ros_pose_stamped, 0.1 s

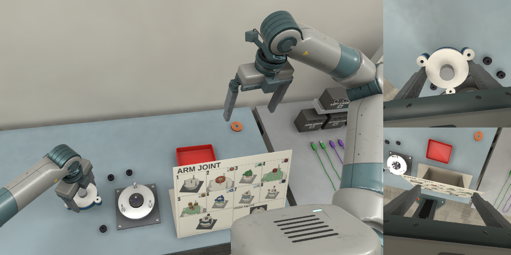R 487 -189 470, 0 0 -100, 0 -100 0, 128. L 532 334 80, -1 0 -100, 81 -59 0, 94. Base. Camera 59 170 1079, 54 -24 -80, -29 -95 9
right_pose: {position: {x: 0.4866, y: -0.1889, z: 0.4702}, orientation: {x: 1.000, y: 0.000, z: -0.001, w: 0.000}}
right_gripper: {position: 0.1280}
left_pose: {position: {x: 0.5316, y: 0.3341, z: 0.0800}, orientation: {x: 0.890, y: 0.455, z: -0.004, w: 0.000}}
left_gripper: {position: 0.0936}
base: {forward: 0.0000, left: 0.0000, turn_left: 0.000}

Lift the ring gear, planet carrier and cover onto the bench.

right_pose: {position: {x: 0.4866, y: -0.1892, z: 0.4701}, orientation: {x: 1.000, y: 0.000, z: -0.001, w: 0.001}}
left_pose: {position: {x: 0.5366, y: 0.3525, z: 0.0367}, orientation: {x: 0.890, y: 0.456, z: -0.001, w: -0.002}}
left_gripper: {position: 0.0834}
base: {forward: 0.0001, left: -0.0001, turn_left: 0.000}
